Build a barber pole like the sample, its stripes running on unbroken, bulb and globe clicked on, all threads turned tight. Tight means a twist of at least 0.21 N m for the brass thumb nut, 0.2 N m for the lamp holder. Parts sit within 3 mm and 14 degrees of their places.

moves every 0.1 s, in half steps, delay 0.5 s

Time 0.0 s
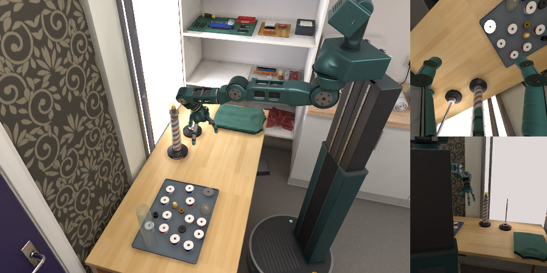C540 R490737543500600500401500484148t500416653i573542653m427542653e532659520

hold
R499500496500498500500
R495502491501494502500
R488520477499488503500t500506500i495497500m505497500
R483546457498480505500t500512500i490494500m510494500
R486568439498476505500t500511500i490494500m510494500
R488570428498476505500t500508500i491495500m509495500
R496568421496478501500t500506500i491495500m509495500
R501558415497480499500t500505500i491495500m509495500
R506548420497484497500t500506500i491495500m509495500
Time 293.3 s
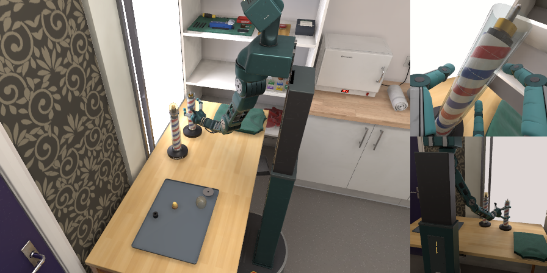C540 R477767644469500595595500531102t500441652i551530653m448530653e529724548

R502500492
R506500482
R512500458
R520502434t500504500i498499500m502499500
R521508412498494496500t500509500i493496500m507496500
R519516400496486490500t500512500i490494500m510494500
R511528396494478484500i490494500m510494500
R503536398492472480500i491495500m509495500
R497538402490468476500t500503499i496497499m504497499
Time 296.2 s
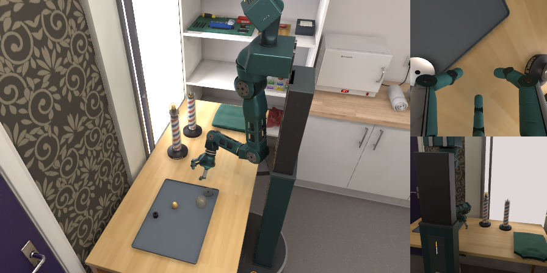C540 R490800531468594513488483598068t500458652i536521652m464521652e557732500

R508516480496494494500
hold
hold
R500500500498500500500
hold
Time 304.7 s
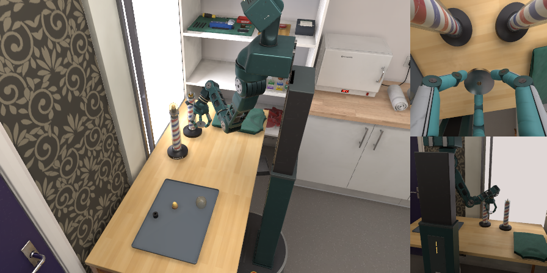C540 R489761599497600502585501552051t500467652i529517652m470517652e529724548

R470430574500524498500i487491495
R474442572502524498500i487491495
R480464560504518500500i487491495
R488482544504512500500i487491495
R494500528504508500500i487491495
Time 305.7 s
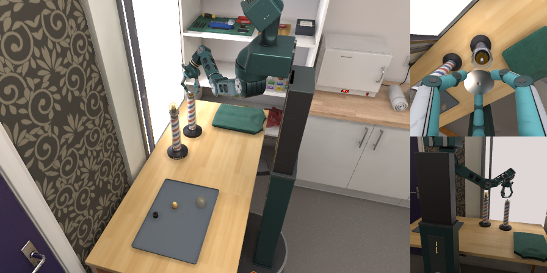C540 R477727636500600498599501513051t500467652i529517652m470517652e517690581

Ri487490495
Ri487490495
Ri488490495
Ri488490495
Ri488490495
Ri488490495
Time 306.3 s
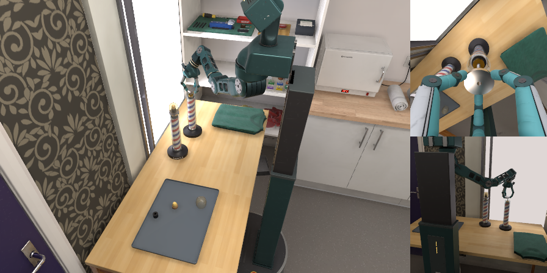C540 R477728639500600500599500510051t500467652i529517652m470517652e517689581

R500500500i488490495
R496500506i488490495
R492502512i488490495
R486504516i488490495
R484506518i488490495
R488508514i488490495
R496510508i488490495
R500514502i488490495
R500514500i488490495
R500520498i488490495
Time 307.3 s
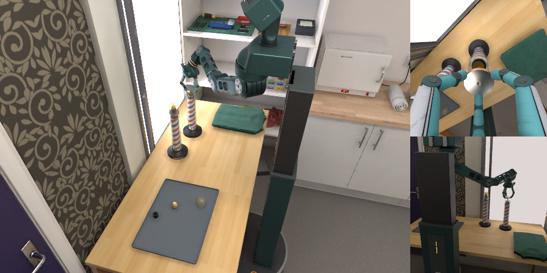C540 R475729641500600500599500510051t500467652i529517652m470517652e516686583

R500524500i488490495
R500524500i488490495
R500516500i488490495
R500508498i488490495
Ri488490496
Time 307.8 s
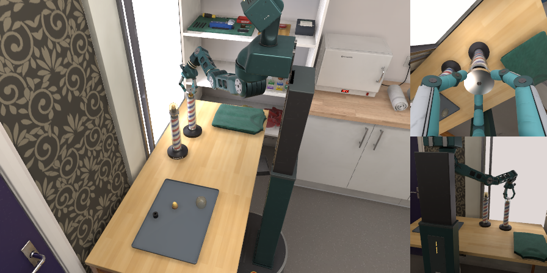C540 R473732643500600500599500510051t500467652i529517652m470517652e515683584

Ri488490495
Ri488490495
Rt500507498i491492497m509495497
Rt500502499i497497499m503498499
Rt500499500i501500500m499500500
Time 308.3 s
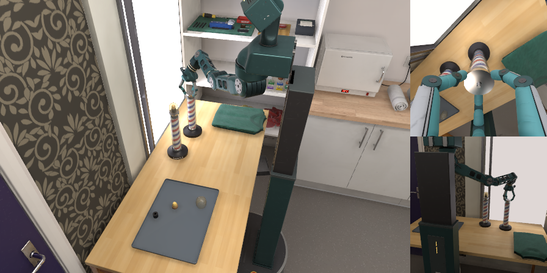C540 R473737643500600500599500510051t500467652i529517652m470517652e515684583

Rt500499500i501501500
Rt500498500i501501500m499501500
Rt500498500i502501500m498501500
R500498500t500494500i505503500m495503500
R496486498
R488470494t500503500i497499500m502499500
R464452482500502500500t500511500i491495500m509495500
R440440468500504500500t500511500i490494500m510494500
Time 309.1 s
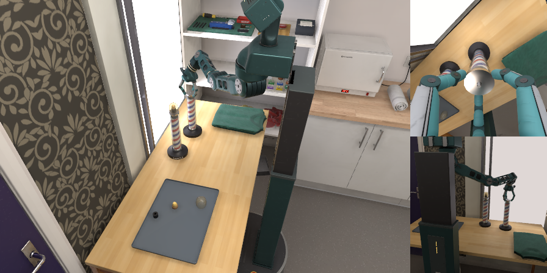C540 R473737643500600500599500510056t500464652i531518652m469518652e515684583

R422442453500504500500t500503500i494497500m506497500
R416452445500504500500t500503499i495497499m504498499
R414462437500504502500t500501500i499499500m501500500
R416470431498504504500t500500501
R421480423498504504500t500503499i495497498m505497498
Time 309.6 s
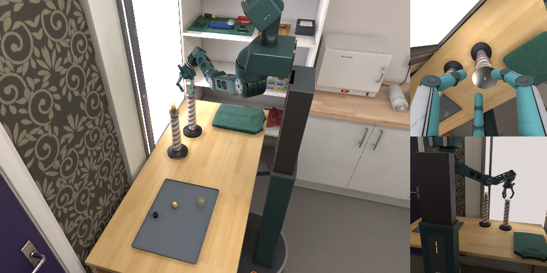C540 R468730640499600500600501509050t500468652i529517652m470517652e513684583

R427488419500506502500t500501501i499499501m500500501
R433500412500504502500t500501500i499499500m501500500
R441514406500502502500t500505499i495497499m505497499
R453530402t500501500i499500500m500500501
R463540404t500504499i495497499m504498499
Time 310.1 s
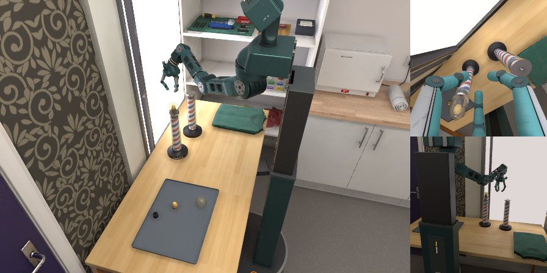C540 R446719624498600500600502506041t500471652i524514652m475515652e501685576

R471550406t500499501i503502501m498501501
R477558406498498500500
R483562408498496500500t500498501m498501501
R483564406498492498500
R483566408500492498500
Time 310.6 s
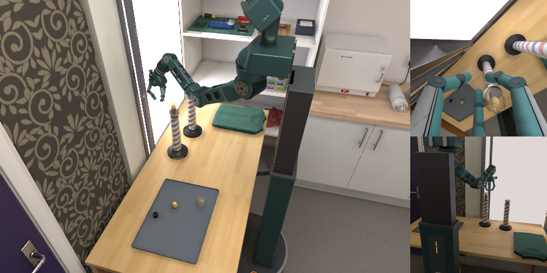C540 R431722600497600500600503503033t500475652i520512651m478513652e492695562

R485566410500492496500
R489566410498490496500
R489564408498490498500
R491564408498490498500
R493564408498488498500
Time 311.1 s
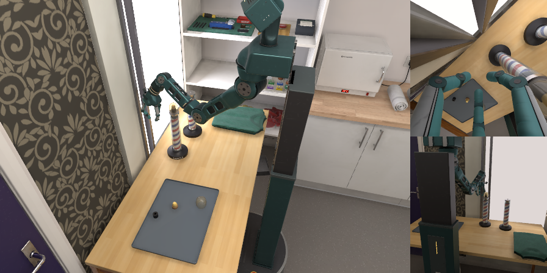C540 R425738575497600499600503507036t500474653i523513652m477513652e493708546

R497564406500488498500
R499564406500488498500
R503562406500488498500
R507562406500488498500
R509562406500486498500
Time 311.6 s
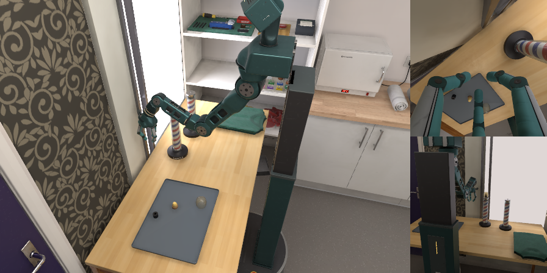C540 R422755551500600498599500516036t500474653i523513652m477513652e497717531

R511560406500486498500
R515558406500488498500
R517556404500488500500
R519556402500488502500
R519552402500486502500
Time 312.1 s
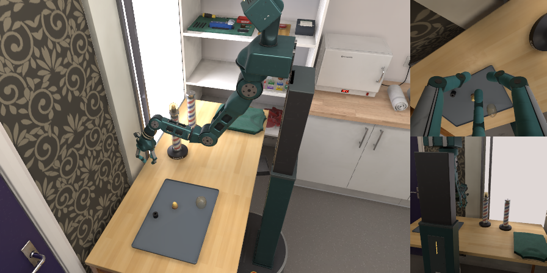C540 R422772526503600499596497527036t500474653i523513652m477513652e502722520

R521550402500486502500
R523548402500488502500
R523544406498490504500
R519538414498490506500
R514532434498492504500
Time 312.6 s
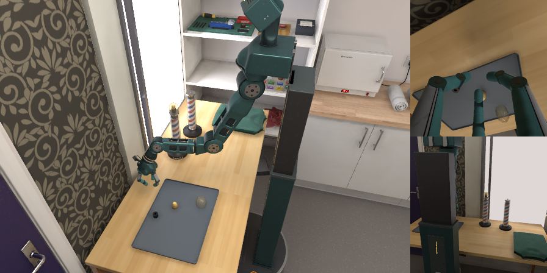C540 R426787500504600500592496538036t500474653i523513652m477513652e506725510

R510524456498494502500
R506520474
R504518484498498502500
R502510494
hold
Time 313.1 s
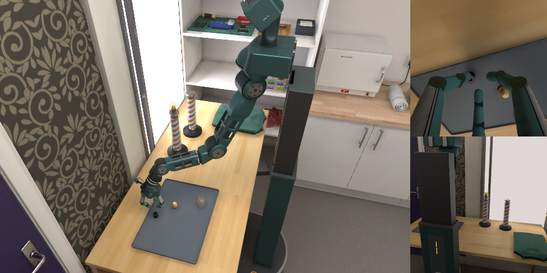C540 R432799476501600501588499548036t500474653i523513652m477513652e509726502

hold
hold
hold
hold
hold
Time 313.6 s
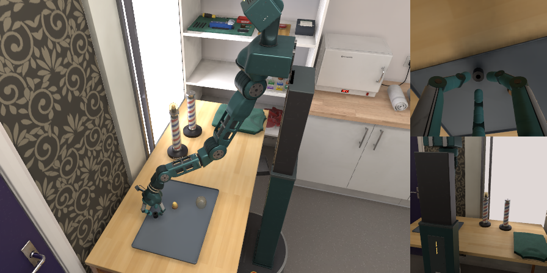C540 R433804470500600500587500550036t500474653i523513652m477513652e508725499

R498508500502500500500
R496516500
R496524500
R498528500
R500524500
R500516500t500503500i498499500m502499500
Rt500505500i493496500m507496500
Rt500505500i492495500m508495500
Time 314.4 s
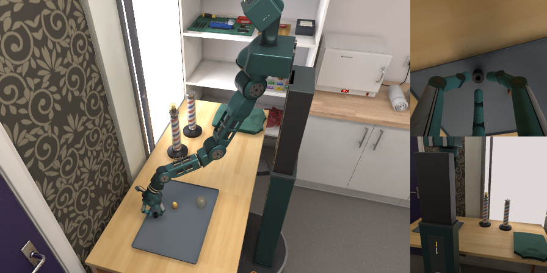C540 R433805470500600500587500550036t500474653i523513652m477513652e507724499

Rt500505500i496498500m504498500
Rt500505500m504498500
Rt500504498i495497497m505497497
Rt500507496i489494494m511494494
hold
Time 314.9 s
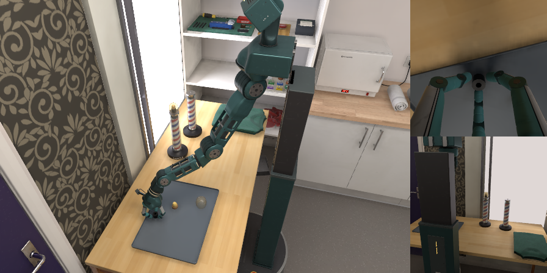C540 R433810470500600500587500550031t500477653i521512652m479512652e504723498

Ri490495496m509495496
hold
R500490500
R502478504
R510466524500502498500
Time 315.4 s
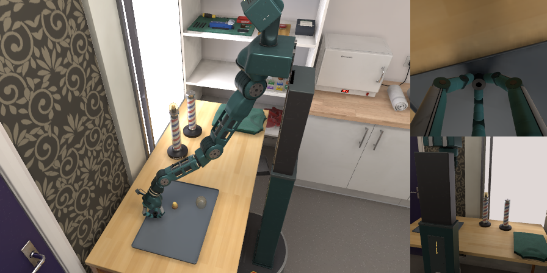C540 R433810470500600500587500550021t500481652i517510652m484509652e504723498

R520460548500504498500
R531464576498506498500i489494495m510495495
R539470592498508498500t500507497i488493494m511495494
R545474600500510498500t500509496i487493493m513494493
R545474598500510498500i486492493m513494494
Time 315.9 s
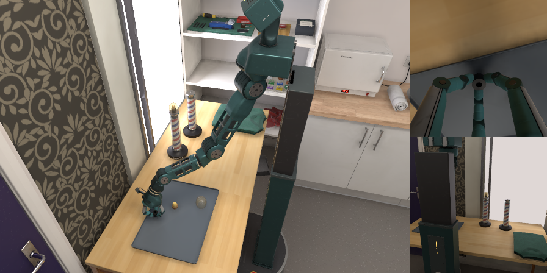C540 R433807471500600500587500550021t500481652i517510652m484509652e505724498

R547472596500510500500m513494494
R547468596500512500500m513494494
R549466594500512500500m513494494
R549466594500512500500m513494494
R551464592502514500500m513494494
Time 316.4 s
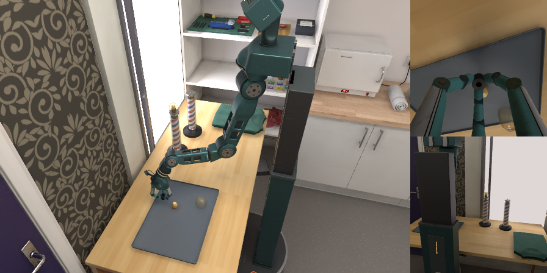C540 R443799493501600499590499543021t500481652i516509652m485509652e521730508

R551462590502514500500m513494493
R553460588502514500500m513494493
R553458588502514502500m513494493
R555458588504514502500m513495494
R555458588504514500500m513495494
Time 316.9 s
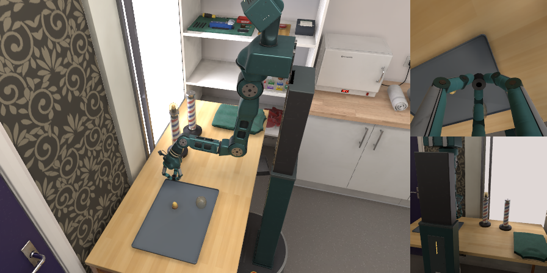C540 R456790518500600498594501533021t500481652i516509652m485509652e536733512

R551456588502514500500m513495494
R547454590502512500500m513495494
R543454592502510498500m513495494
R537454596502508498500i486493492m513495493
R527454598500504498500i486493492m513495493
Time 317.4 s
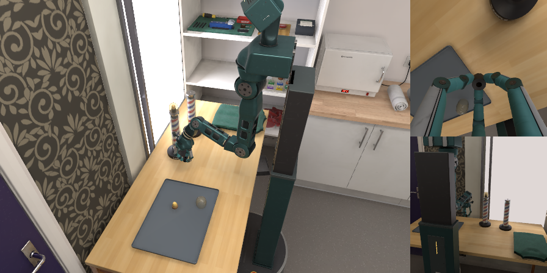C540 R470779542498600499598502521021t500481652i516509652m485509652e543734511

R521452600498502496500i486493493m513495494
R513450600498500496500i486493493m513495494
R509448600498498496500i486493493m513495494
R503446598498496496500i486493493m513495494
R501444598498494496500i486493493m513495494
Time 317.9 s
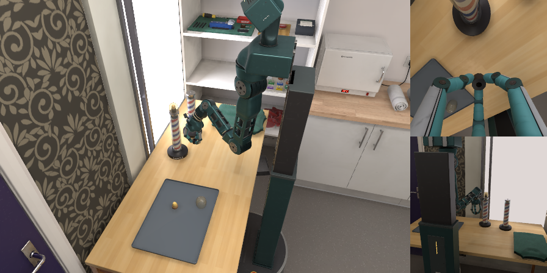C540 R482766566497600501599503512020t500481652i516509652m485509652e539733517

R497442594498494496500i486493493m513496494
R493438594500494498500i486493493m513496494
R487438592500494498500i486493493m513496494
R485438592500496500500i486493493m513496494
R481440592500496500500i486493493m513496494
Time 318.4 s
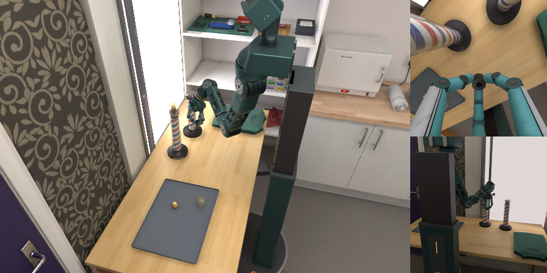C540 R485753592500600498599500513021t500481652i516509652m485509652e529727540

R479442592502496502500i486493493m513496494
R477450588i486493493m514496494
R475460580504498502500i486493493m514496494
R480474560504498502500i486493493m514496494
R486488540504500502500i486493493m514496494
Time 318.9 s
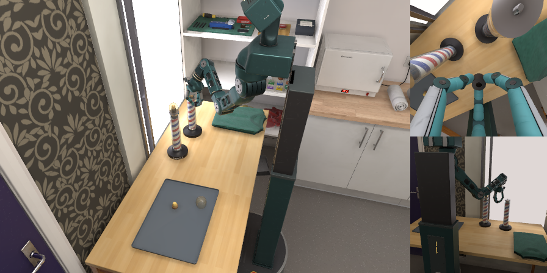C540 R483737617502600497598499518021t500481652i516509652m484509652e521710565

R490502526504500502500i486493493m514496494
R494508518i486493493m514496494
R496506510i485493493m514496494
Ri485493493m514496494
Ri485493493m514496494
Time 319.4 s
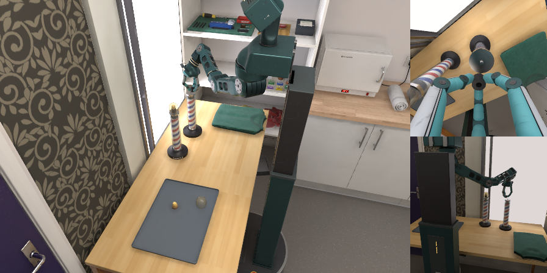C540 R477726638501600498598500521021t500481652i516509652m484509652e516688582

R500500498i485493492m514496493
Ri485493492m514496494
Ri485493492m514496494
Ri486493493m514496494
Ri486493493m514496494
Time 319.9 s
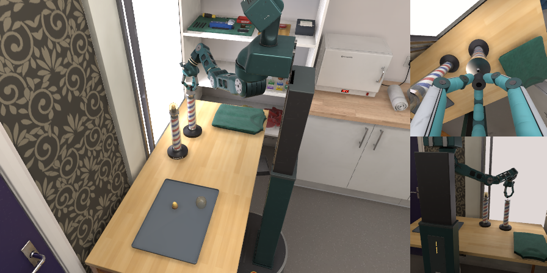C540 R476727641500600500598500521021t500481652i516509652m484509652e516683584

Ri486493493m514496494
Ri486493493m514497494
R500500500i485493493m514497494
R496502504i485493493m514497494
R492504508i485493493m514497494
R488506510i485493492m514497494
R490508510i485493492m514497494
R494512506i485493492m514497494
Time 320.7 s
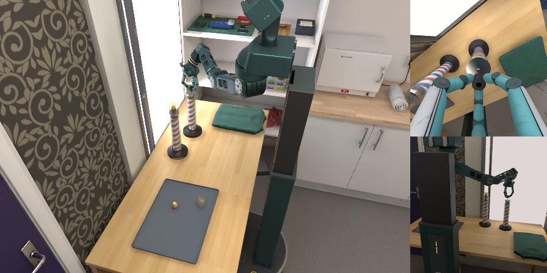C540 R476727641500600500598500521021t500481652i516509652m484509652e516683584

R498514502i486493493m514497494
R500516500i486493493m514497494
R500516500i486493493m514497494
Ri485493493m514497494
Ri485493492m514497493
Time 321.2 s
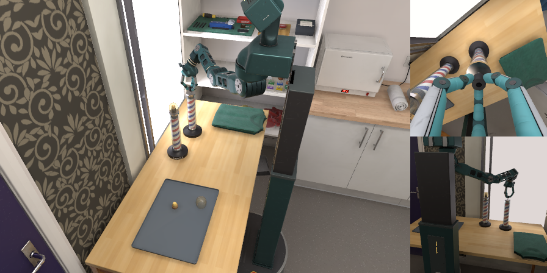C540 R474729643500600499598500521021t500481652i516509652m484509652e515679585

Ri486494493m514497494
Ri486494493m514497494
R500502500500508500500i484493491m515496493
R500502500500540500500i483492491m516496493
R500502500500576500500i485493492m516496493
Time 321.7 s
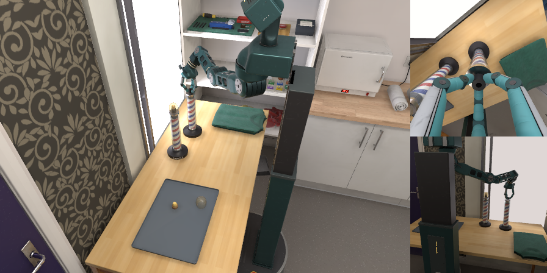C540 R474732643500600500598500521021t500481652i516509652m484509652e514679586

R500502500500596500500i485493492m516496493
R500502500500602500500i485493492m516496493
R500502500500604500500i485493492m516496493
R500502500500598500500t500508497i488494494m512497495
R500502500502566500500t500503499i495498498m505499498
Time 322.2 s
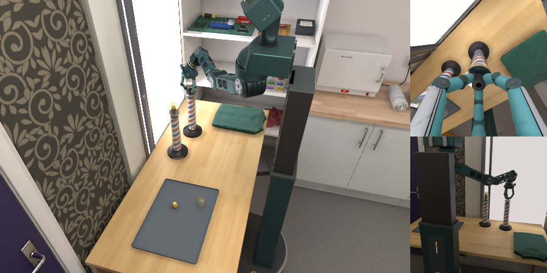C540 R474732643500600500600500502020t500481652i516509651m484509652e515683584

R500502500502522500500t500499500i501500500m499500500
R500502500500464498500t500499500
R500502500498416498500t500498500i501501500m499501500
R500500502500392500500t500498500i501501500m498501500
R500498502500388502500t500497500i502501500m498501500
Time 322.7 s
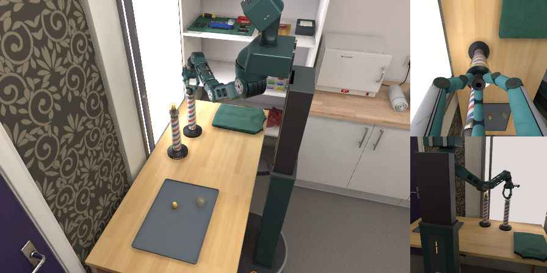C540 R473732643499600500565500424021t500481652i516509652m484509652e513697575

R500498502500400502500t500499500
R500498502500416502500t500499500m498501500
R500498502500426500500t500501500i499500500m501500500
R500496500500452500500t500504500i497498500m503498500
R500496498
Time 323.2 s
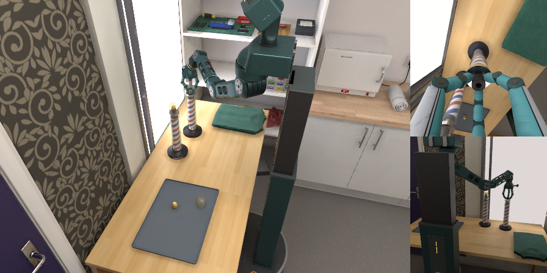C540 R474732643500600500595500469027t500478652i519511652m482510652e514693578

R502498498t500501500i499499500m501499500
R502498500500504500500t500503498i495497497m505497497
R500500500500528500500t500507496i489494494m511494494
R500500500500558500500t500506497i491495495m509495495
R500498498502578500500i493496497
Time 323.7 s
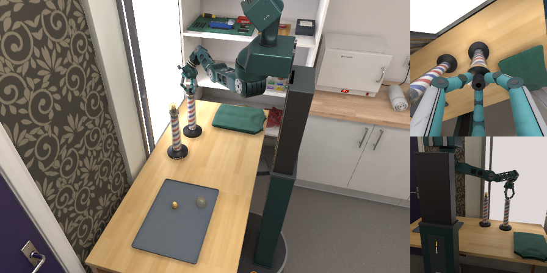C540 R474732643500600500595500531025t500479652i518511652m482510652e514675587

R500498498502592500500
R500498500500604500500
R500498500500610500500t500506497
R498498500500606500500t500505498i494496497m507496497
R498498500500568500500t500502499i498499499m502499499
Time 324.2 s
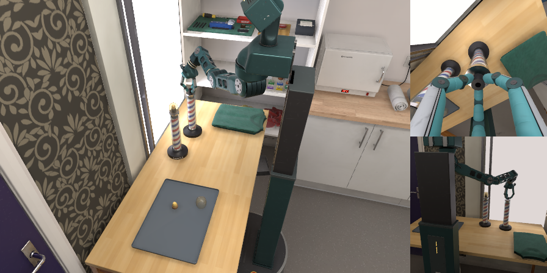C540 R474732643500600499600500504021t500480651i516509651m484509651e515682584

R500498500500520500500t500499500i501500500m499500500
R500500500500460500500t500498500
R500500500500412500500t500498500i501501500m499501500
R500500500500390500500
R500500500500388500500
